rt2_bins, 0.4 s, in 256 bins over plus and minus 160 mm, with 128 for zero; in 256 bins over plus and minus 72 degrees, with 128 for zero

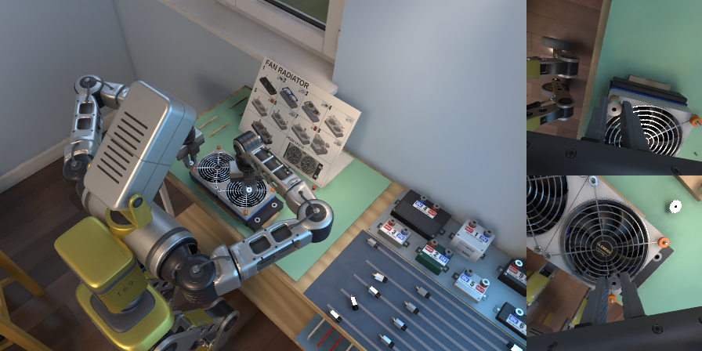R 396 -45 911, 1 0 -100, 75 -67 1, 17. L 360 193 885, 0 0 -100, 100 -1 0, 17. Base. Camera -138 -571 1938, 46 41 -79, 66 -75 0

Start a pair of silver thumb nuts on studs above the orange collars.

0 97 109 125 128 128 139 255 128 128 128 128 128 128 255 128 128 128
